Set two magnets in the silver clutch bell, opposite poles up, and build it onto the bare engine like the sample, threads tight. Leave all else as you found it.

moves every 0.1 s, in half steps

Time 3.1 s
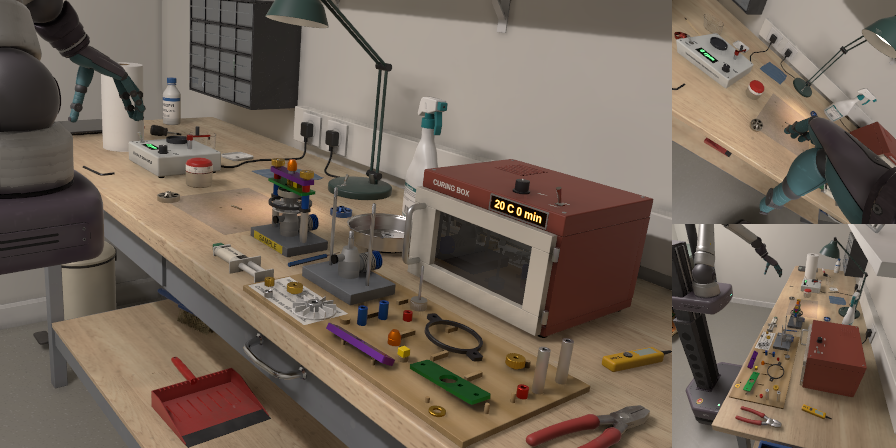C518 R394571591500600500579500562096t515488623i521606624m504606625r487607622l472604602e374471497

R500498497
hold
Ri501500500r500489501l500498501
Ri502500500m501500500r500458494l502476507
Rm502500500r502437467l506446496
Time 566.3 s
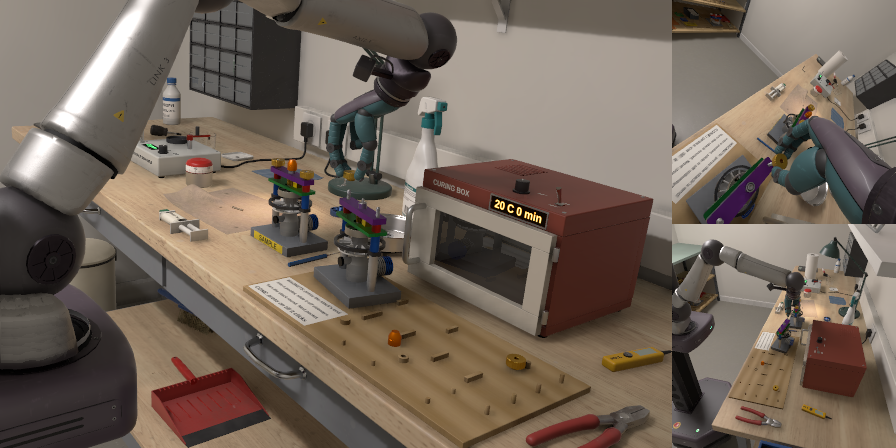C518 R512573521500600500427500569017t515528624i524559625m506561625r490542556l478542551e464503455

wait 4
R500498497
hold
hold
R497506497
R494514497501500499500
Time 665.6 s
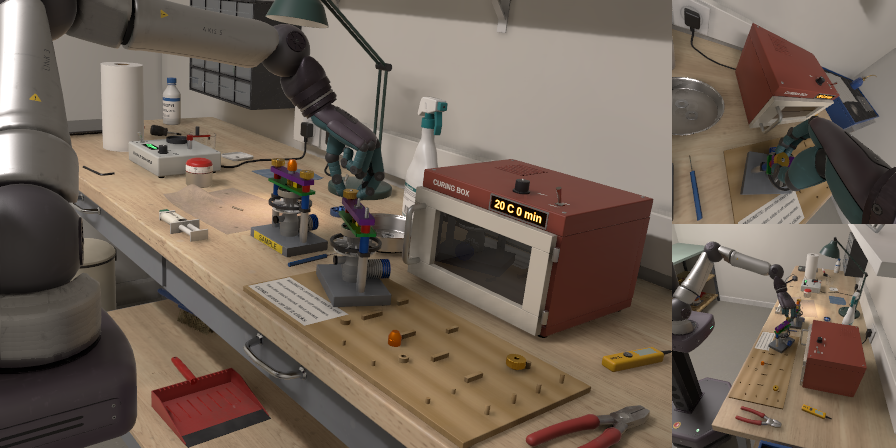C518 R512581522500600500599500485015t517532624i523560625m507564625r490544555l478542551e408517479

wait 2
Rt500511497i499495499m499491497
Rt501500500i500500501m500499500
Rt500498500i500502500m500502500
Rt500496500i500504499m500504499
Rt499490500i499510499m500509499r500499502l500499501
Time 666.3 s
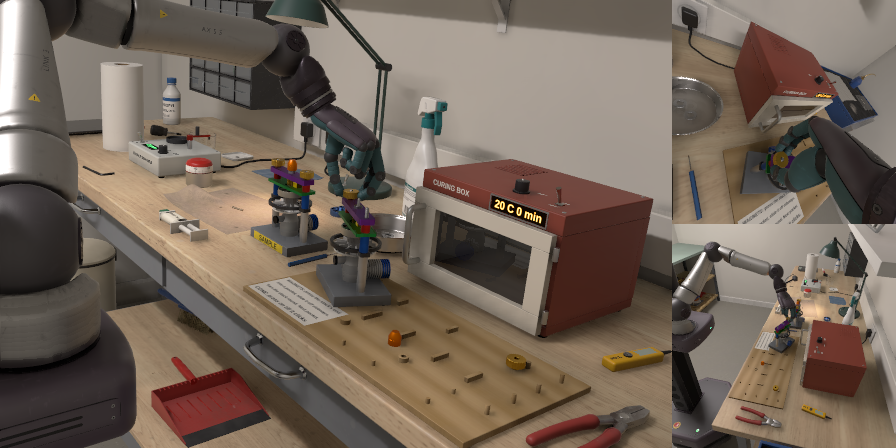C518 R512581522500600500599500484023t517528625i524565625m507568625r490543556l478542551e408517479

Rt498491499i500510499r500496504l501498505
Rt498494500i500507500m499503500r500499505l500499503
Ri500501500r500499503l501498505
Ri500499500r500501504l501499504
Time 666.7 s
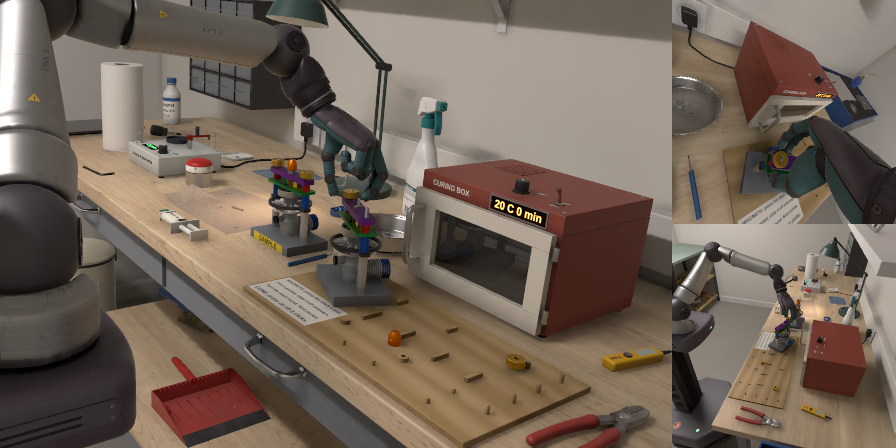C518 R512581522500600500599500484037t515520625i523573625m506573625r490541561l478540556e408517479

Rt500501500l501499504
Rr500500503l500500502
Rl500500501
Rr500500502
Rr500499501
Rr500499501
Rr500499501
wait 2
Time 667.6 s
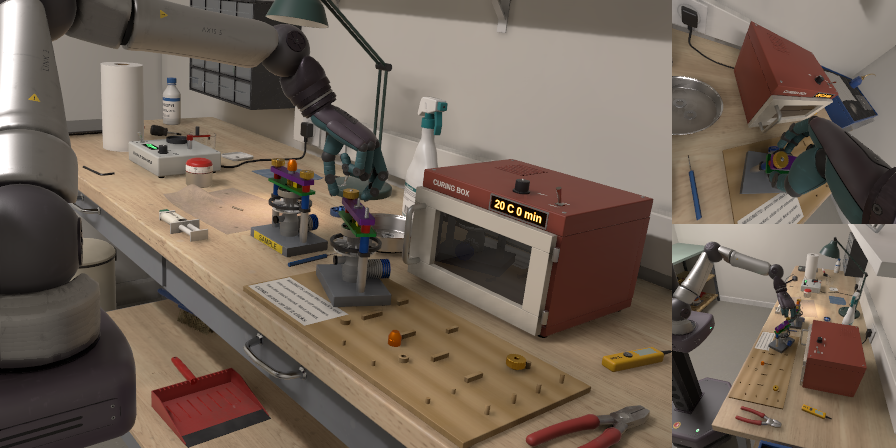C518 R512581522500600500599500484036t515521625i523572625m506573625r490540566l479539559e409517479

R500480497
R504462493500498500500e501490493
R520450472500484500500e511468474
R539450446500468500500
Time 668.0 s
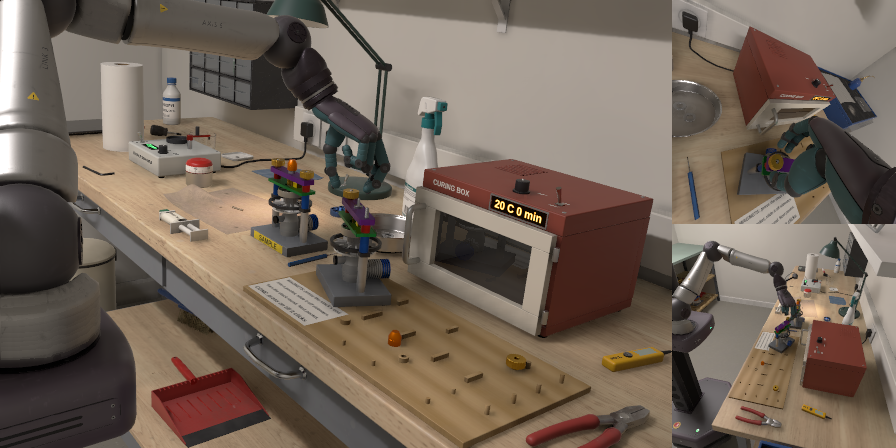C518 R513577521500600500599500486036t515521625i523572625m506573625r490540566l479539559e409515478

R565462416501446501500
R584476395501430501500
R594488385501422501500
R594494382501420499500e623410366
